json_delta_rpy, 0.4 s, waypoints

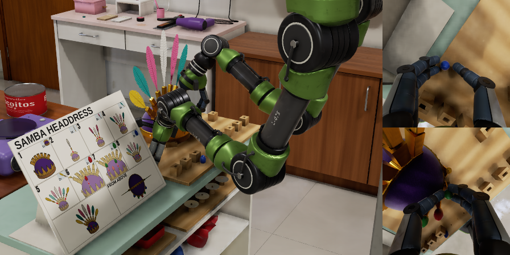R 590 -319 107, 9 -17 -98, -78 -62 3, 6, tips 0 -10 144, 12 11 145, -12 15 146. L 607 -49 34, 31 14 -94, 39 -92 0, 24, tips 0 21 145, 12 -20 147, -12 -20 146. Base. Camera -159 1366 816, 38 -84 -39, -91 -41 0

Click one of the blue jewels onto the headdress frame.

{"right": {"position": {"x": 0.5, "y": 0.6, "z": 2.8}, "rotation": {"roll": 0.5, "pitch": 0.2, "yaw": -0.4}, "grip": 0.07, "thumb": {"thumb_x": 0.0, "thumb_y": -2.3, "thumb_z": 0.2}, "index": {"index_x": 0.0, "index_y": 2.4, "index_z": 0.2}, "middle": {"middle_x": 0.0, "middle_y": 2.3, "middle_z": 0.1}}, "left": {"position": {"x": 1.6, "y": -1.6, "z": -1.0}, "rotation": {"roll": -0.4, "pitch": -0.2, "yaw": 0.0}, "grip": 0.10, "thumb": {"thumb_x": 0.0, "thumb_y": -6.7, "thumb_z": 0.0}, "index": {"index_x": 0.0, "index_y": 6.9, "index_z": 0.0}, "middle": {"middle_x": 0.0, "middle_y": 5.5, "middle_z": 0.0}}, "base": {"forward": 0.1, "left": 0.5, "turn_left": 0.0}}
